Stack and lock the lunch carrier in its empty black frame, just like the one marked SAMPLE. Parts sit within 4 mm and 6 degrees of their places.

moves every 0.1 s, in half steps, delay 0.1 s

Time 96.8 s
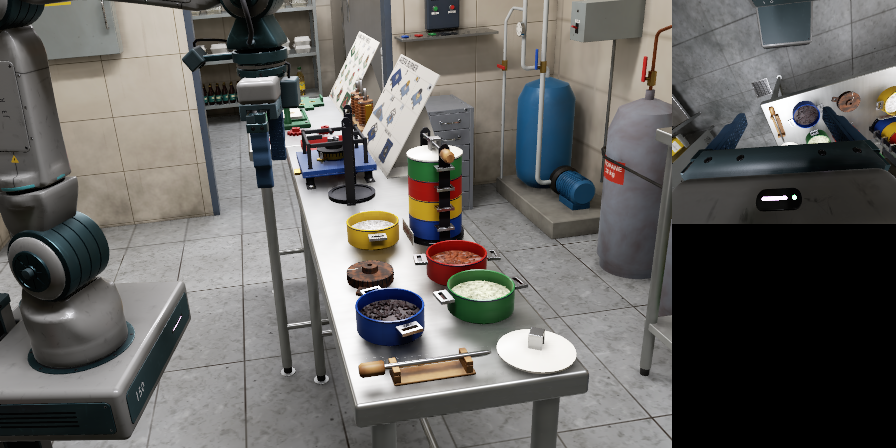C523 R473573462500600500505500600110e387510477

hold
B500500504
B500500516
B500500533
R500500502 B500500550
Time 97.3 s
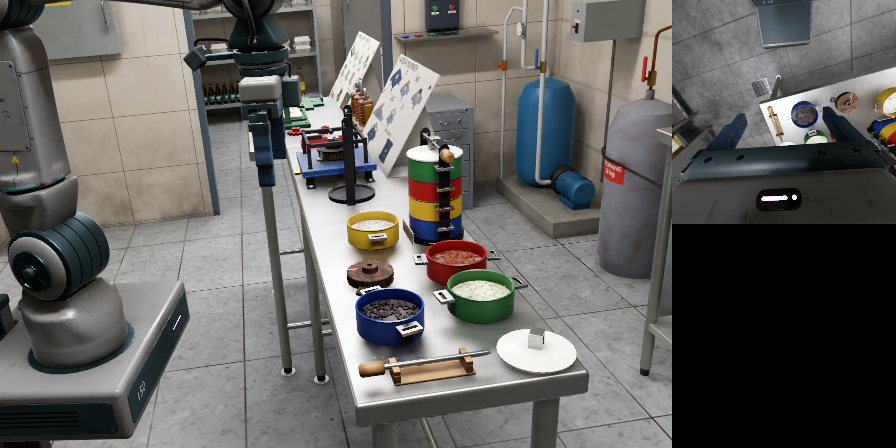C523 R474573464500600500503500600110e387510477

B500500562
R500500502 B500500570
B500500574
B500500575
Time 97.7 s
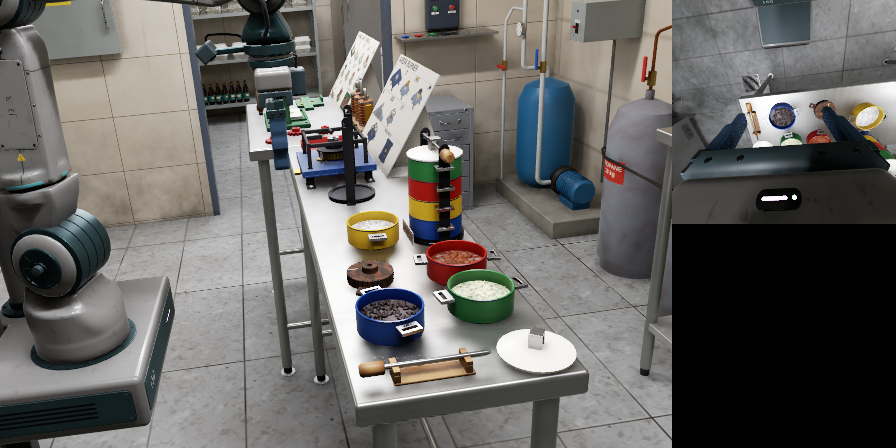C523 R474573483500600500485500599110e387510480

B500500572
B500500564
B500500553
B500500539
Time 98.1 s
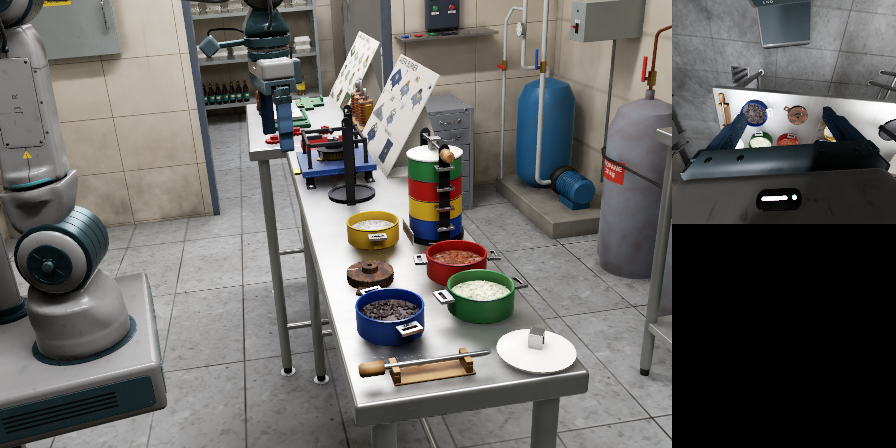C523 R471573503500600500466500594110e386510483

B500500524
R500500498 B502500509
B510500502
R502500498 B524500503
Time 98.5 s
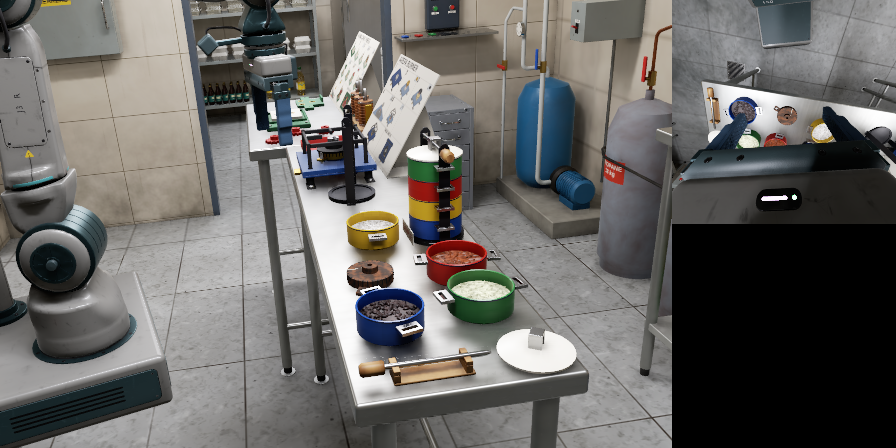C523 R469573509500600500460500592110e385510484

B538500508
B550501512
B558501515
B563501516
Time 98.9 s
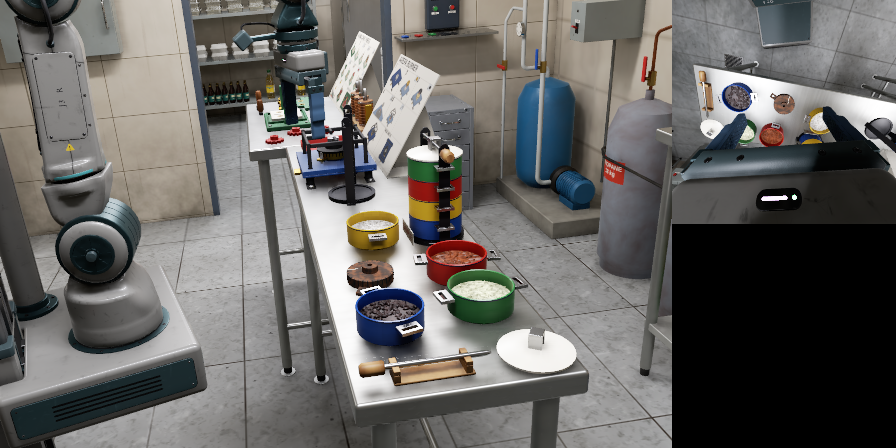C523 R483573518500600500458500591110e398510490

B565501515
B563501515
B557501514
B547501511
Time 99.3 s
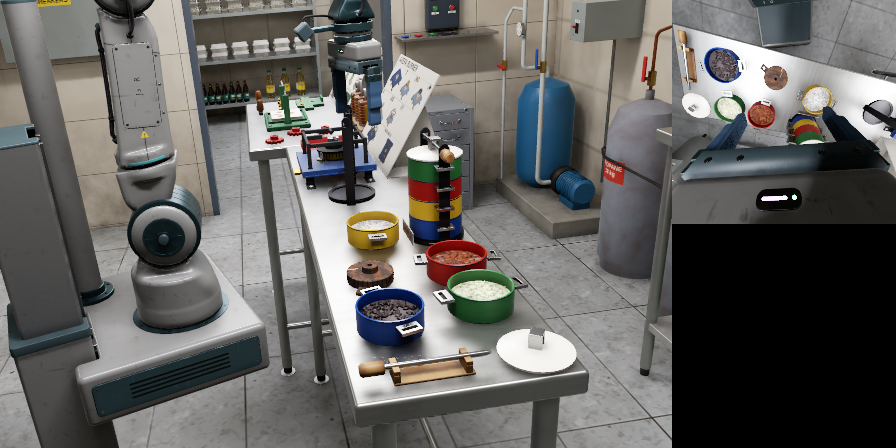C523 R506573534500600500454500589110e421510501

B536500508
B522500504
hold
hold
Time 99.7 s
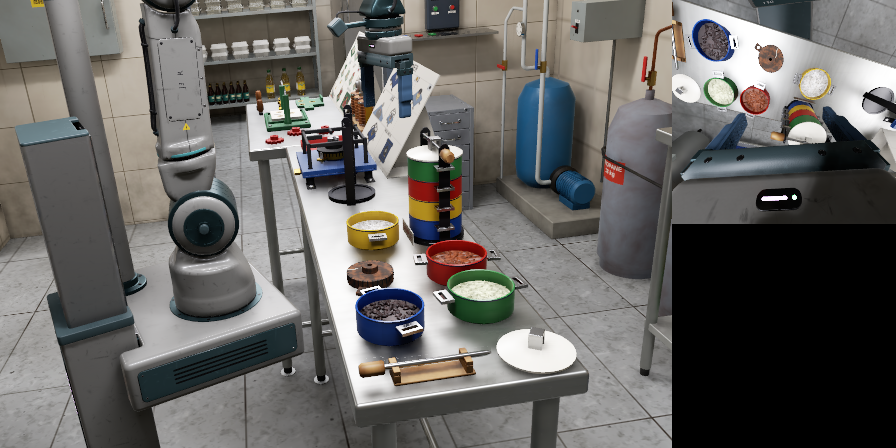C523 R517573542500600500452500588110e435510509

hold
hold
hold
hold
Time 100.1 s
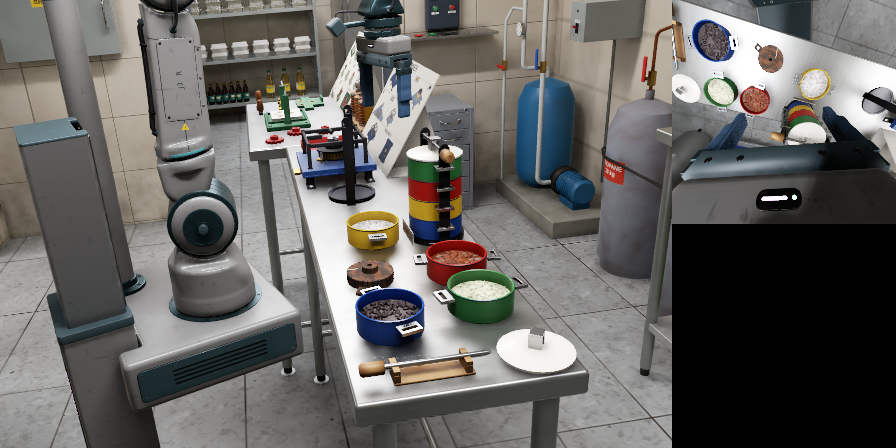C523 R516573542500600500452500588110e435510509

R500500488500506500497
R503502476500514500489
R505504452500526500500
R508504432500538500490
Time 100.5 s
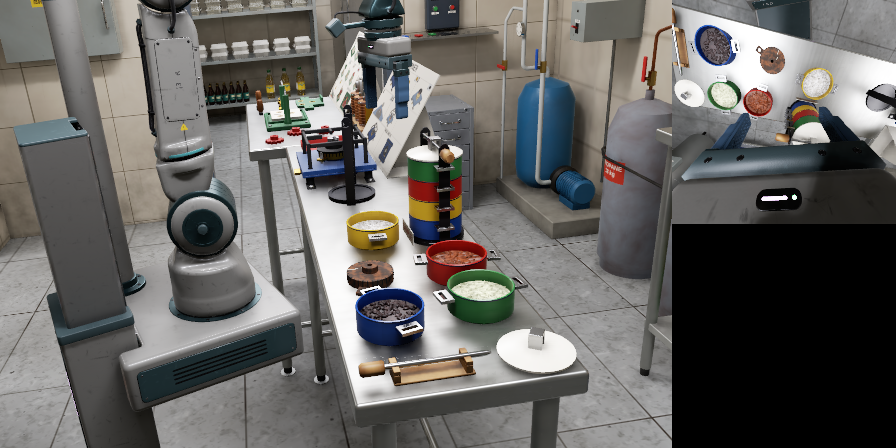C523 R516574539500600500458500591099e434510509

R510506412500548500500
R512508400500554500489
R511510396500558500500
R512516402500558500489
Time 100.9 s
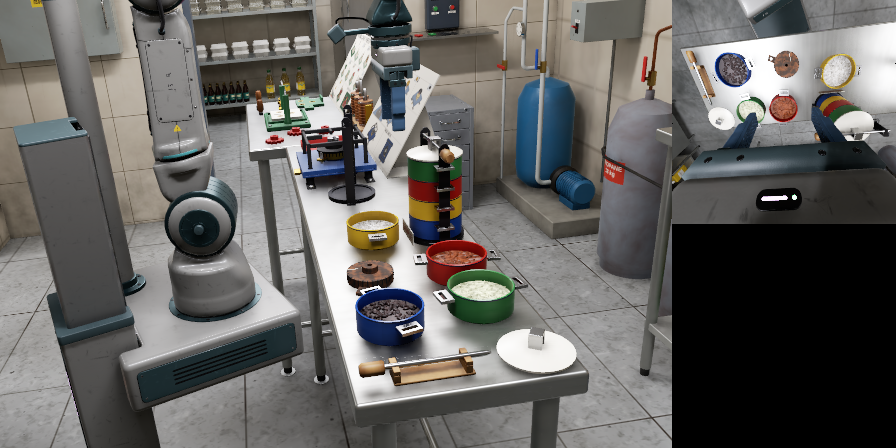C523 R519575520500600500492500600078e432510508

R510532414500558500500
R508550428500558500489
R507572444498558500500
R505588456498558500490
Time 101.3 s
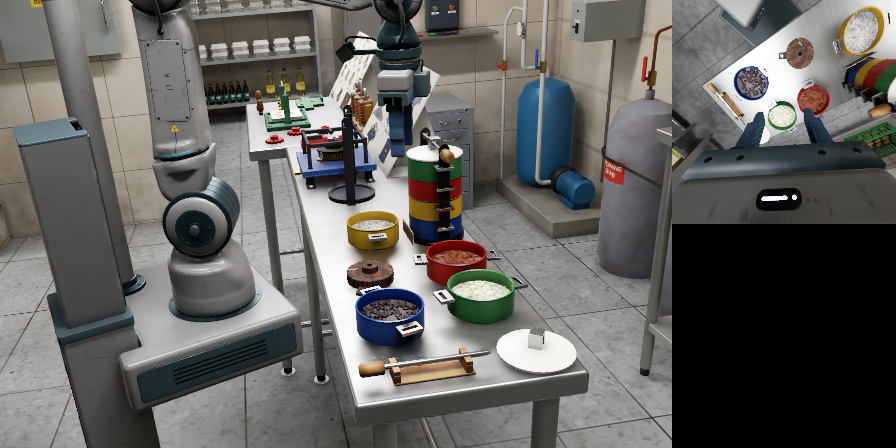C523 R521583503500600501533499594056e434510507

R503596464500556500500
R503598466500556500489
R503600466500558500500
R503598468498558500492
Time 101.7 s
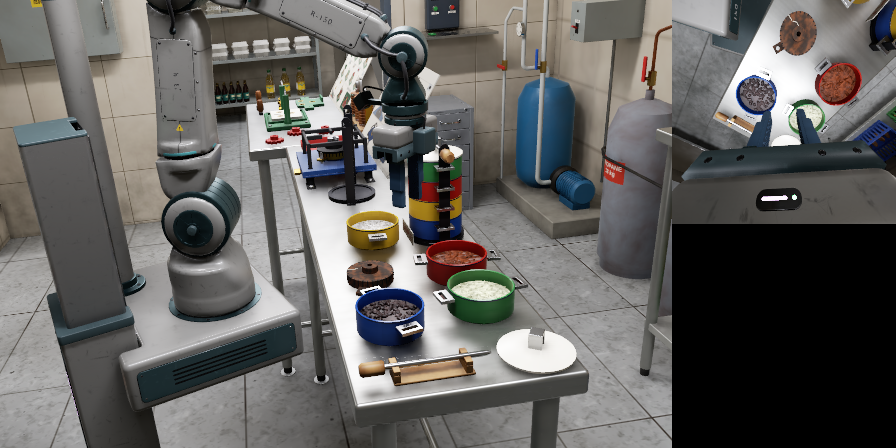C523 R521603495499600501568500573035e441510507

R503588472498552498500
R503576474500544498497
R502554480500532498500
R500534488500520500500
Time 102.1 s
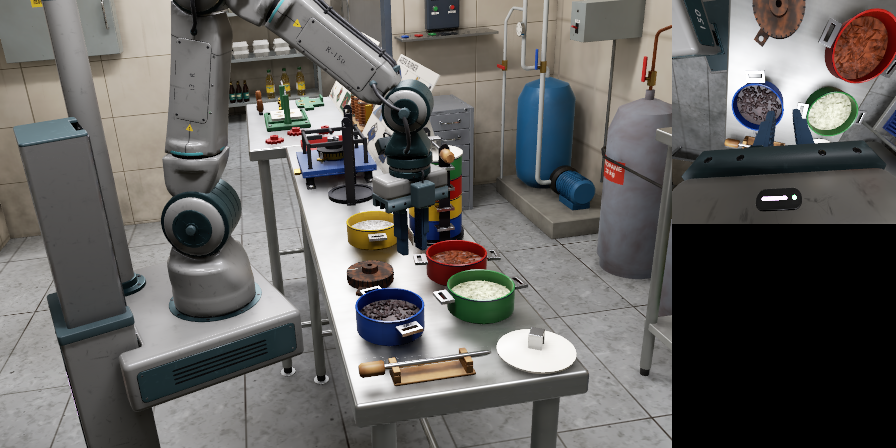C523 R522621490500600501590500545024e451511505

R500514496
hold
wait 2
R500500500
hold
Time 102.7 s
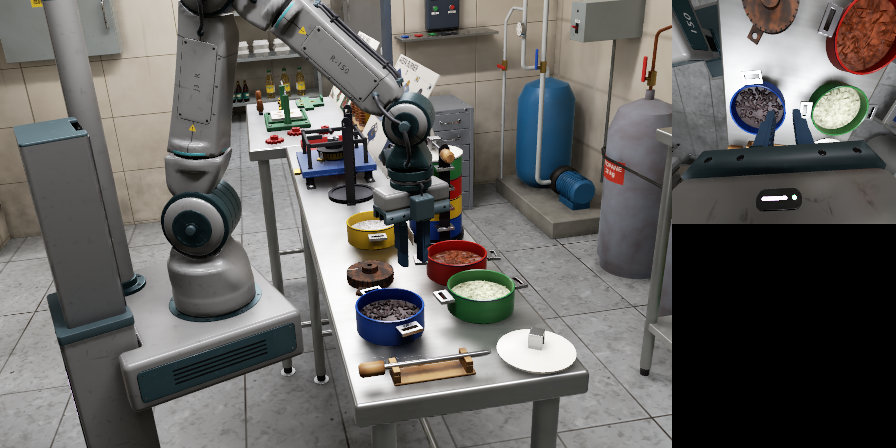C523 R522623489500600500592500539024e454512504

hold
R502508496
R504518492
R506536486500502500500
R506548484
R504554484
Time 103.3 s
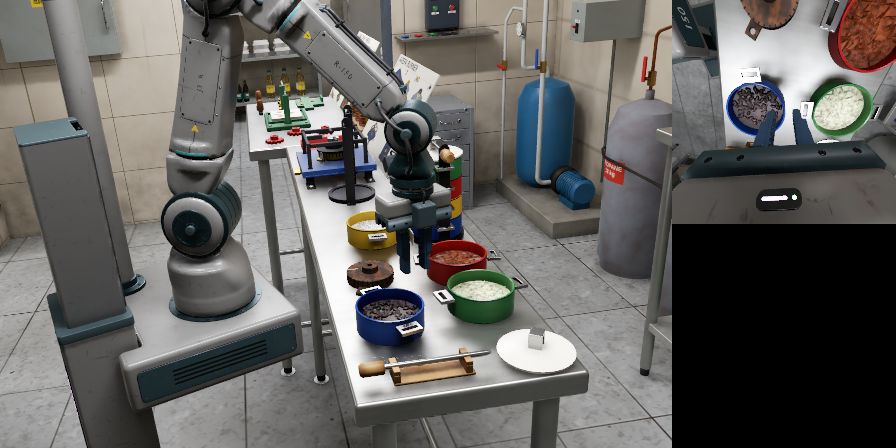C523 R523627487500600500592500539024e458512504

R504552488
R504544492
R502532498
R500518500
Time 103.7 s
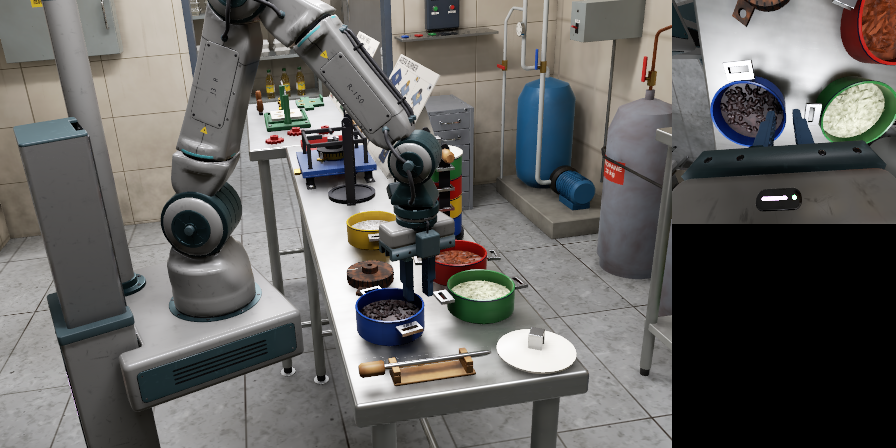C523 R524638484500600500592500539024e467515502

R500510500
hold
hold
hold
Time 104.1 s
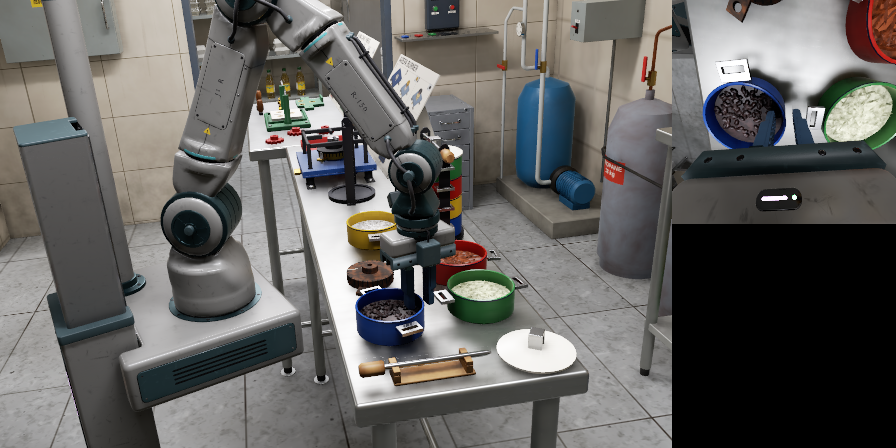C523 R524641484500600500592500539024e469516502

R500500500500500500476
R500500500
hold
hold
